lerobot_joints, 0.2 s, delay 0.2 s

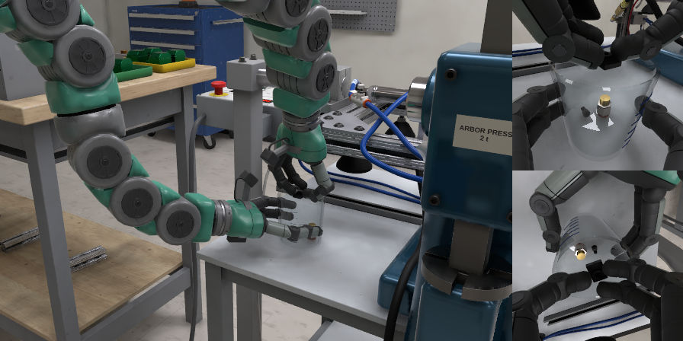R joints -16 21 5 13 5 17 -86, 826 -37 91, 24 17 -96, -3 99 17, 7, tips 0 -14 130, 12 13 131, -12 6 130. L joints -26 23 12 27 -12 -24 82, 823 -36 41, 93 -30 -23, -31 -95 0, 74, tips 0 49 145, 12 -42 147, -12 -42 147. Camera 191 -585 445, 65 68 -35, 72 -69 0
{"right_j1.pos": -15.8, "right_j2.pos": 21.1, "right_j3.pos": 4.6, "right_j4.pos": 12.5, "right_j5.pos": 5.1, "right_j6.pos": 17.2, "right_j7.pos": -86.1, "right_grip.pos": 5, "right_thumb_x.pos": 0.0, "right_thumb_y.pos": -14.4, "right_thumb_z.pos": 129.6, "right_index_x.pos": 11.5, "right_index_y.pos": 12.8, "right_index_z.pos": 131.1, "right_middle_x.pos": -11.5, "right_middle_y.pos": 6.0, "right_middle_z.pos": 129.7, "left_j1.pos": -26.1, "left_j2.pos": 22.7, "left_j3.pos": 11.8, "left_j4.pos": 26.6, "left_j5.pos": -12.1, "left_j6.pos": -23.7, "left_j7.pos": 82.1, "left_grip.pos": 59, "left_thumb_x.pos": 0.0, "left_thumb_y.pos": 49.2, "left_thumb_z.pos": 145.2, "left_index_x.pos": 11.5, "left_index_y.pos": -41.9, "left_index_z.pos": 146.6, "left_middle_x.pos": -11.5, "left_middle_y.pos": -42.0, "left_middle_z.pos": 146.7}

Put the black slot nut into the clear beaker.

{"right_j1.pos": -15.8, "right_j2.pos": 21.0, "right_j3.pos": 4.6, "right_j4.pos": 12.5, "right_j5.pos": 5.1, "right_j6.pos": 17.2, "right_j7.pos": -86.1, "right_grip.pos": 7, "right_thumb_x.pos": 0.0, "right_thumb_y.pos": -16.0, "right_thumb_z.pos": 129.8, "right_index_x.pos": 11.5, "right_index_y.pos": 14.2, "right_index_z.pos": 131.2, "right_middle_x.pos": -11.5, "right_middle_y.pos": 7.5, "right_middle_z.pos": 129.7, "left_j1.pos": -26.1, "left_j2.pos": 22.7, "left_j3.pos": 11.8, "left_j4.pos": 26.6, "left_j5.pos": -12.1, "left_j6.pos": -23.7, "left_j7.pos": 82.2, "left_grip.pos": 47, "left_thumb_x.pos": 0.0, "left_thumb_y.pos": 43.2, "left_thumb_z.pos": 145.1, "left_index_x.pos": 11.5, "left_index_y.pos": -36.4, "left_index_z.pos": 146.3, "left_middle_x.pos": -11.5, "left_middle_y.pos": -36.4, "left_middle_z.pos": 146.5}
